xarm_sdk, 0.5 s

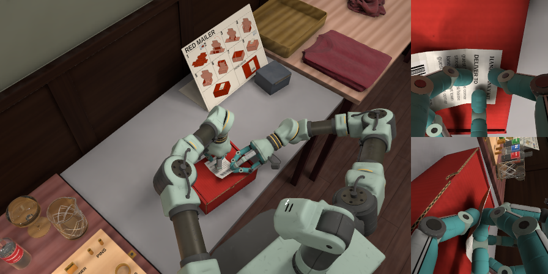R 430 -191 115, 18 94 -30, 71 8 70, 0, tips 0 -8 147, 7 3 146, -6 4 146. L 501 -167 96, 3 1 -100, 87 49 3, 20, tips 0 19 144, 14 -8 144, -15 -10 144. Base. Camera -17 297 1185, 46 -37 -81, -63 -78 0
right.set_servo_cartesian([430.0, -191.2, 114.8, 113.3, -40.7, 153.3])
right.set_gripper_position(0)
right.move_thumb(0.0, -7.7, 146.9)
right.move_index(6.8, 3.3, 146.1)
right.move_middle(-5.5, 4.4, 146.0)
left.set_servo_cartesian([501.4, -166.6, 95.6, 178.3, 0.5, 119.5])
left.set_gripper_position(119)
left.move_thumb(0.0, 19.2, 144.5)
left.move_index(14.5, -8.5, 144.0)
left.move_middle(-15.1, -9.5, 144.2)
base.move(0.0, 0.0, 0.0)

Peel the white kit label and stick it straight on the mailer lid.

right.set_servo_cartesian([429.9, -191.6, 114.6, 113.4, -40.8, 153.3])
right.move_thumb(0.0, -6.8, 146.4)
right.move_index(6.4, 2.3, 145.7)
right.move_middle(-5.0, 3.4, 145.5)
left.set_servo_cartesian([498.1, -168.2, 87.1, 178.9, 0.1, 119.2])
left.set_gripper_position(186)
left.move_thumb(0.0, 26.6, 148.3)
left.move_index(19.5, -11.6, 146.2)
left.move_middle(-19.1, -11.6, 146.2)
